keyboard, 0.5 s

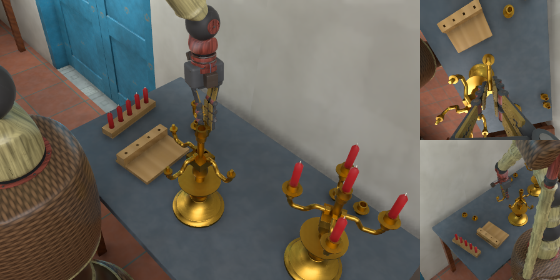R 19 709 804, 6 99 -15, 89 1 46, 11. Base. Camera 1700, 3 70 72, 100 -4 0

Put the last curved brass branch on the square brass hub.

> d21 r15 s30 k5 e39 x11
